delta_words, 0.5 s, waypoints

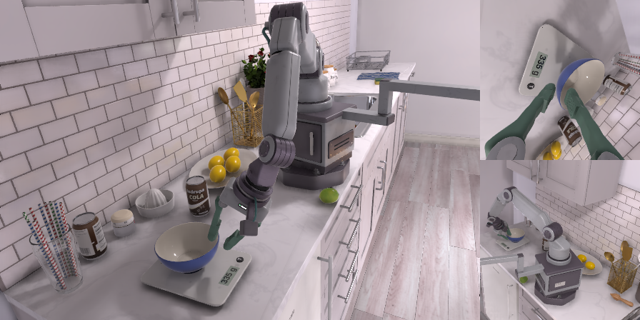R -72 390 540, -52 84 15, -82 -54 20, 18. Camera 482, -4 39 92, 100 9 0

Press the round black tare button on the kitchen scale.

R right 34 down 5 away 18 tipnear 3 ccw 13 tipright 14 close 18
